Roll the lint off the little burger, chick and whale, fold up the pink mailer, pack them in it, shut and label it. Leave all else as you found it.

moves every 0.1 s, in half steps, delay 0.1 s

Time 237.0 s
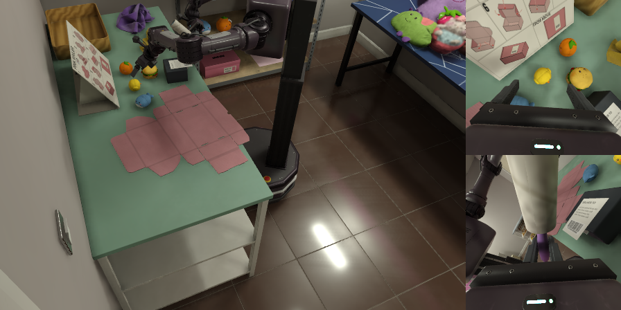C550 R465776677515521403435576507020e527729759 L400780622449582526545500589100e472698542

hold
hold
B499502501
B496506503
B491513507
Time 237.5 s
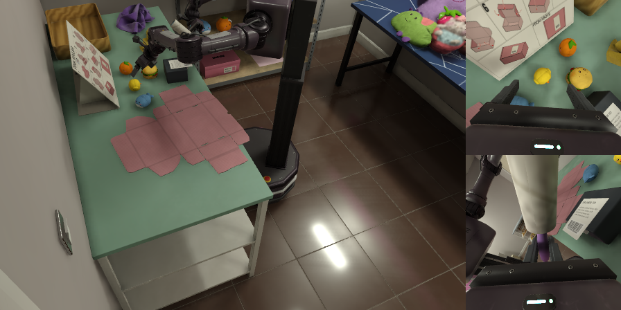C550 R465776677515521403435576507020e527729759 L400780622449582526545500589100e472698542

B486521511
B481528515
B476534518
B472540521
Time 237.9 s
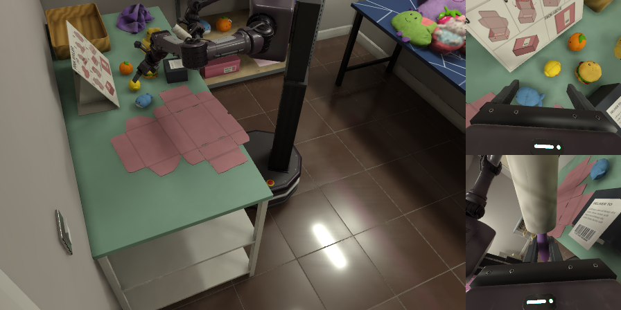C550 R468776665518521404435576505020e527729749 L405780608448582524543500590100e479698530

B470544523
B467548526
B464551528
B462554529
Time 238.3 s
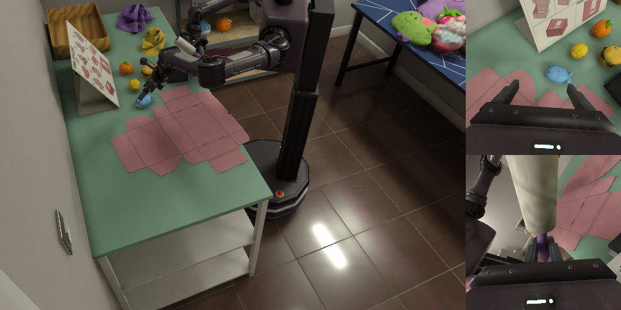C550 R475776636525521405435576500020e529729725 L416780575447582521536500593100e496698503

B461556529
B460557530
B460556531
B461555530
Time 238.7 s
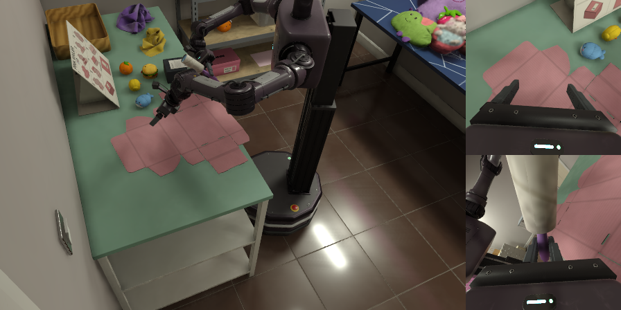C550 R488776601533521408435576494020e534729694 L435780535445582516528500596100e521698471

B462554529
B464551527
B467547526
B470543523
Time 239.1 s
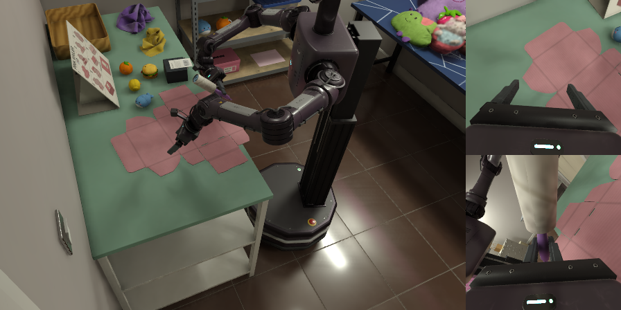C550 R504776568541522412436576488020e541729665 L457780497444582511519500598100e548698441

B473539521
B477533518
B482527514
B487520510
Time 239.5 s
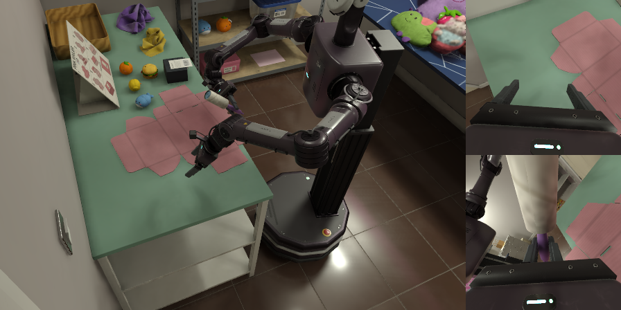C550 R516776547546522414436576485020e547729644 L473780474443582508513500599100e569698422

B491514507
B496506504
B499501504
B501498510
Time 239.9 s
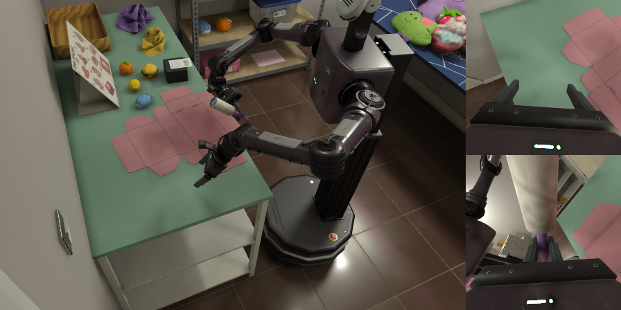C550 R522776536549522416437576483020e550729636 L482780462443582506510500599100e577698415

B502497519
B503496528
B504495536
B505494545
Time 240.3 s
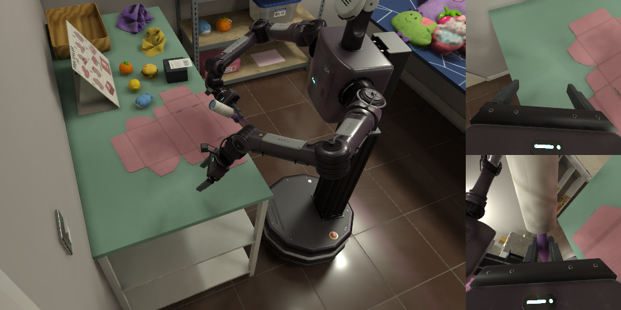C550 R521776533553521418438576479020e544729633 L484780456443582503505500600100e583698413

B506493552
B506492559
B507491564
B508491569
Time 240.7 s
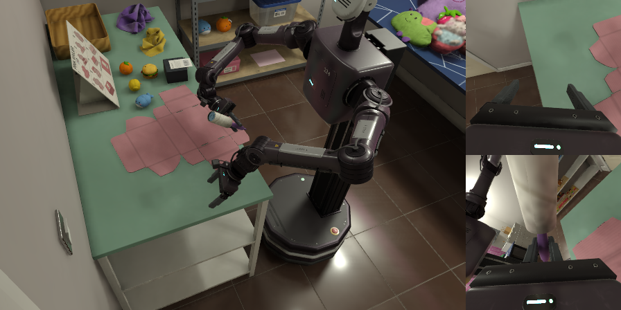C550 R520776518565521427442576470020e526729621 L495780437443582494489500599100e599698410

B509490574
B509490578
B509489580
B509489580
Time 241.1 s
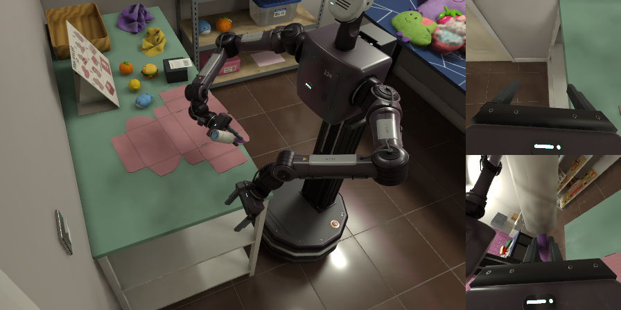C550 R521776498580521444450576458020e505729600 L516780413446582481467500594100e623698410

B509489580
B509489580
B509490578
B508490575
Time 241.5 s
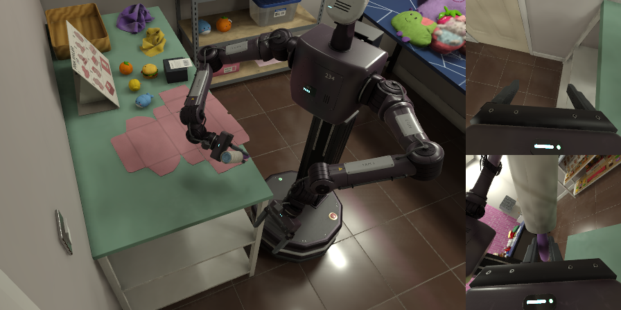C550 R529776477591521465462576447020e488729572 L544780394452582469445500584100e649698417

B508490571
B508491567
B507492561
B506492554
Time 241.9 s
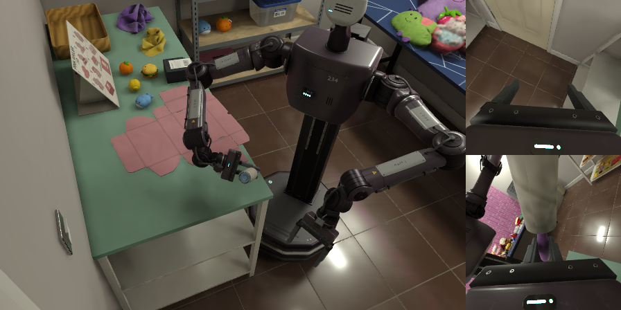C550 R539776460597521486475576440020e479729543 L573780382460582459428500569100e670698428

B505493547
B504495539
B503496531
B502497523
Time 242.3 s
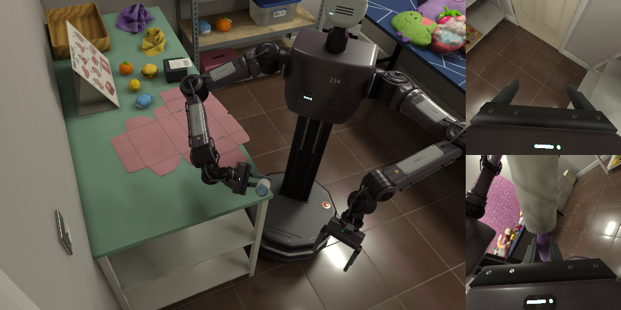C550 R547776451598521499483576437020e476729524 L591780378466582454419500559100e682698437

B502498514
hold
hold
hold
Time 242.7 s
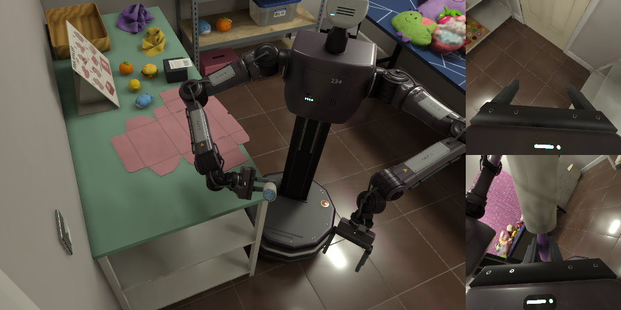C550 R552776447598522505487576436020e476729517 L600780377469582452416500554100e686698441

hold
hold
R494500502503502503500
R452506500525518513500
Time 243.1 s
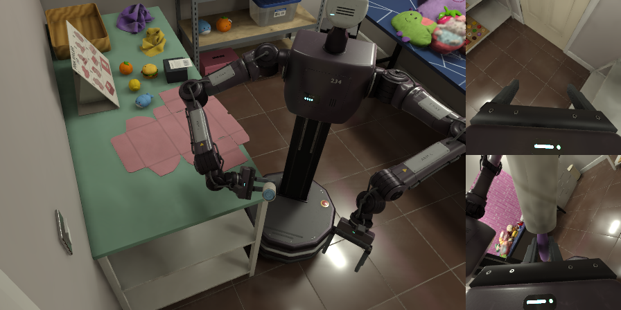C550 R551776447598521505487576436020e476729518 L599780377469582452416500554100e686698441

R408512499547534525500
R385516502557542529500
R383516500556546527500
R382516498555550523500
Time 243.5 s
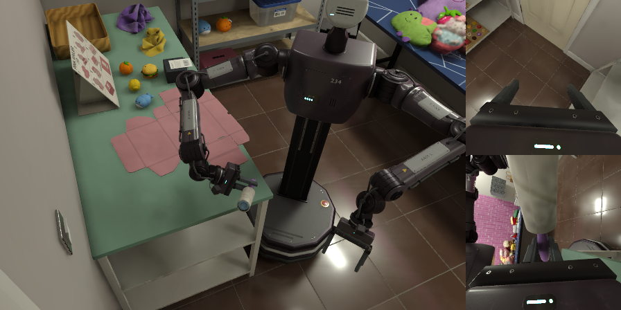C550 R535778447593536493464587466020e472725526 L599780377469582452416500554100e686698441

R384516498553554521500
R384516498550558518500
R385516500546560515500
R383516500543564512500
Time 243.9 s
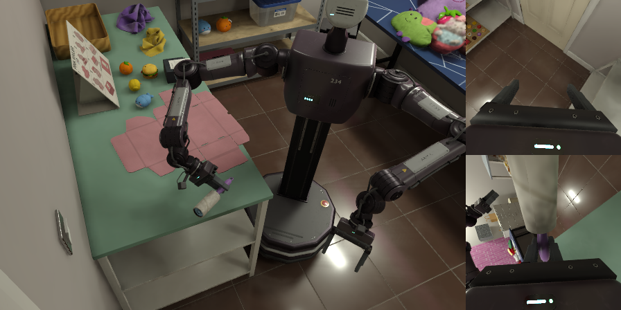C550 R505783446577559475448581528020e470720535 L599780377469582452416500554100e686698441

R383514500541566510500
R383512500538568507500
R383512500533570506500
R382512498528574504500
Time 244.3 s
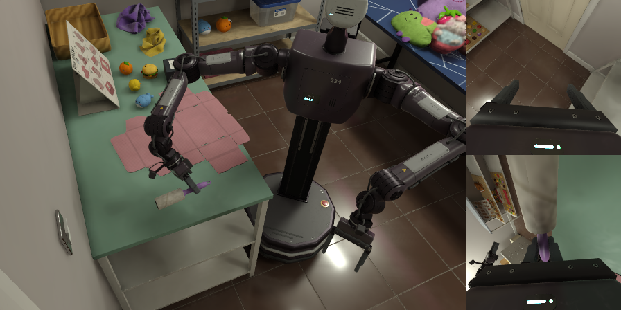C550 R482786446559571462465565568020e469717541 L599780377469582452416500554100e686698441

R380512499524576503500
R381510501519576500500
R381510501514576498500
R384510502510566497500
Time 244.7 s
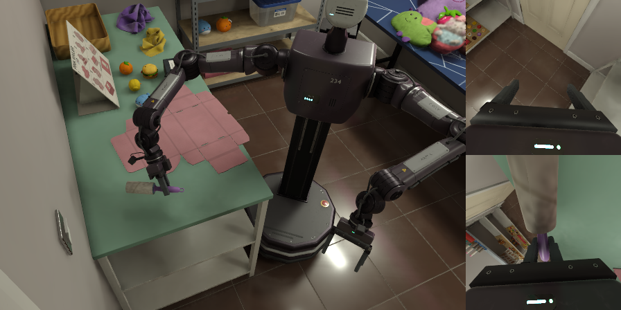C550 R451789446529581449517548586020e469715545 L599780377469582452416500554100e686698441

R388512503506552498500
R400526501502530499500
R421544501e506522417
R456552501501502502500e507518427
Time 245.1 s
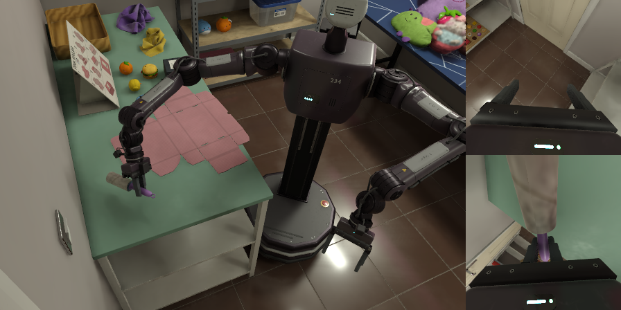C550 R430793446514583445544544578020e469718539 L599780377469582452416500554100e686698441

R485546500e507518454
R503546503e507520469
R505540503e508520470
R504528501e506516473
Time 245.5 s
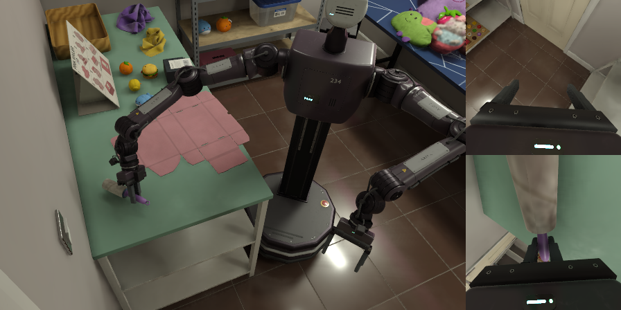C550 R423806446514583446545544578020e471722529 L599780377469582452416500554100e686697441

R502518501500500500520e506508479
R504506501e504504484
hold
hold
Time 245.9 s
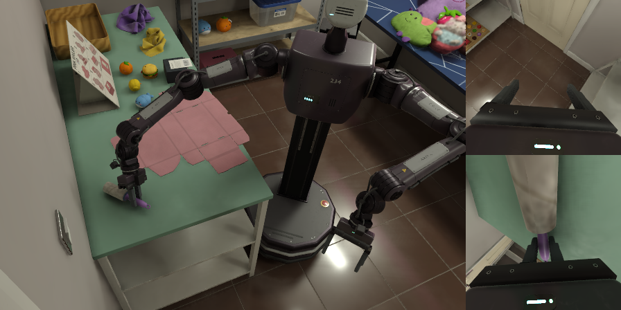C550 R423810446514583445545544578029e472724526 L599780377469582452416500554100e686698441

hold
hold
hold
hold
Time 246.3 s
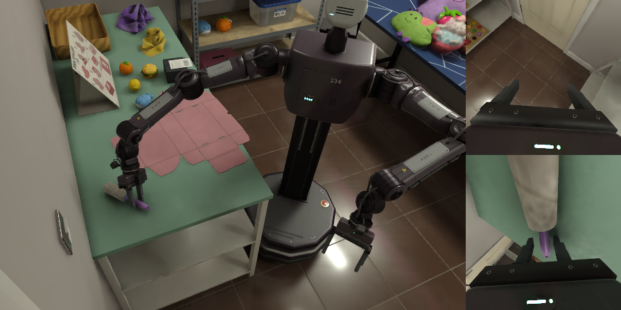C550 R423810446514583446545544578040e472724526 L599780377469582452416500554100e686698441

hold
hold
R504494505
R498468521
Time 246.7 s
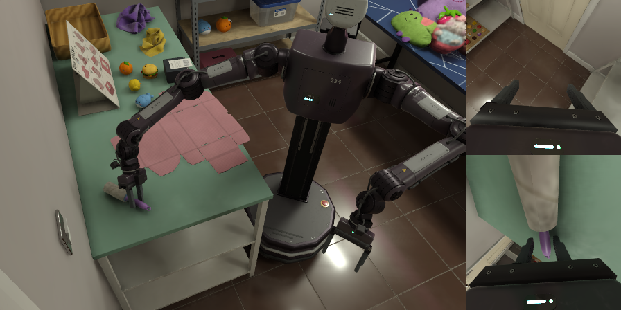C550 R423810446514583446545544578040e472724526 L599780377469582452416500554100e686698441

R494438542
R495420544
R498416534
R499414525
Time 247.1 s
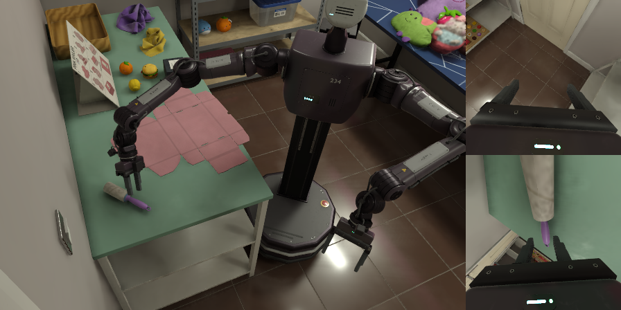C550 R421799453513583445545544578040e469719536 L599780377469582452416500554100e686698441

R499420523
R501448516
R502480508
R504496501500498500500
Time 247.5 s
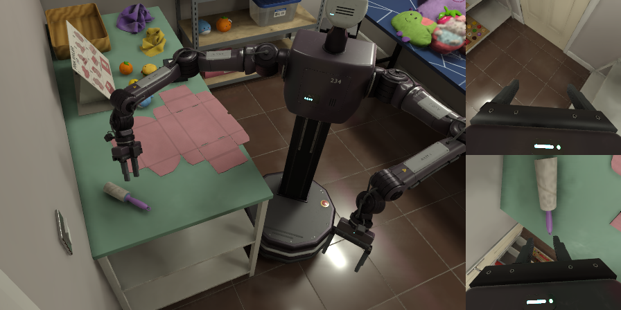C550 R421783457513583446545544578040e468712543 L599780377469582452416500554100e686698441

hold
hold
hold
hold
hold
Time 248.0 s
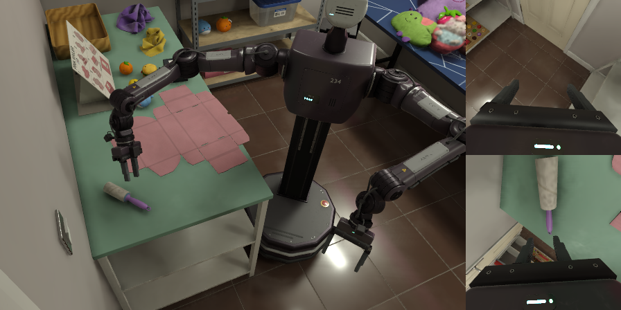C550 R421783457514583446544544578040e468712543 L599780377469582452416500554100e686698441

R505498503
hold
hold
L502498501
R505488503e500492494 L502490501e495494497
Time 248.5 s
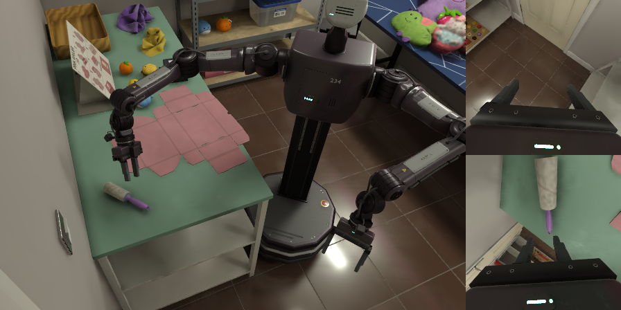C550 R421783457514583446544544578040e468712543 L599780377469582452416500554100e686698441

R505476503e500480494 L502478501e495480497
R502470501e500474492 L502472501e495472497
R503478503e500482492 L503478503e495480497
hold
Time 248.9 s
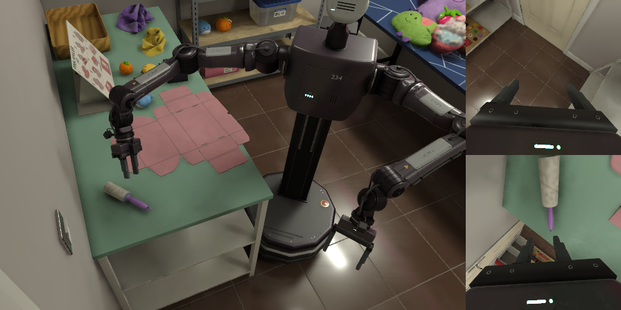C550 R421779457514583446544544578040e468708543 L599776377469582452416500554100e686694441

hold
L502500499
hold
hold
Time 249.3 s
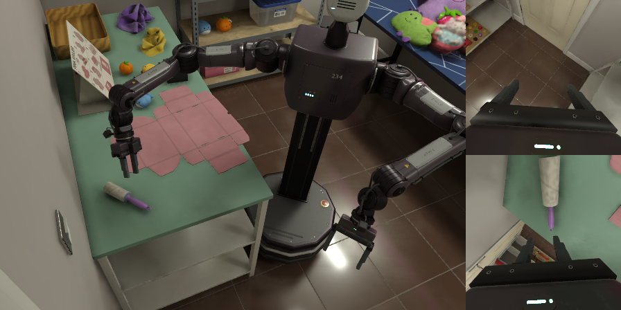C550 R421778457514583446544544578040e468707543 L599776377469582452416500554100e686693441

B500500498
B499502492
B498505482
B497507471
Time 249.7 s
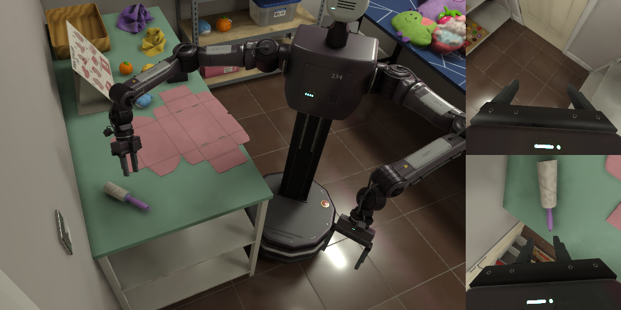C550 R420778460513583446545544578040e469707545 L597775377468582452417500556100e685693440

B496509461
B495512452
B495514443
B495516436
